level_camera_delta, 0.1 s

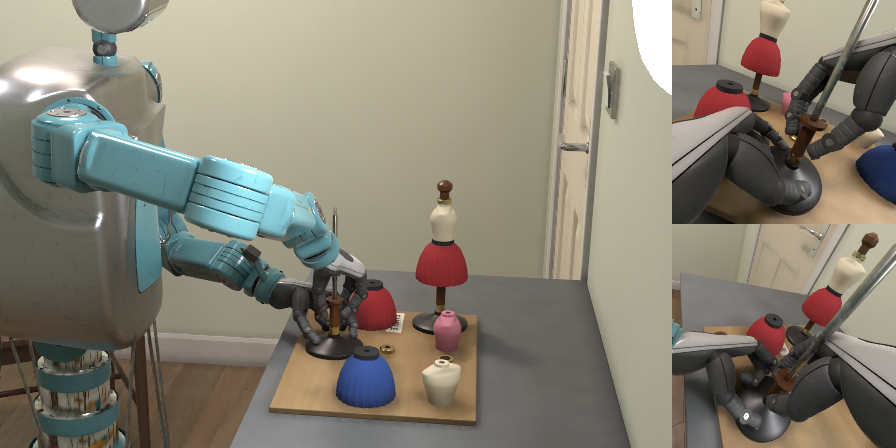R 0 646 1645, -15 96 22, 84 1 54, 19, tips 15 30 124, 25 63 125, 6 64 125. L 1 694 1652, 37 49 -79, -91 1 -42, 33, tips 18 -14 124, 16 -80 125, 6 -44 73. Base. Camera 1504, 0 29 96, 100 -1 0

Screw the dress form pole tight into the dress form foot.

R502499500502474500502t500500500i499501500m500501500 L499505501501500501501t497501500i499500500m500500499 B500500500
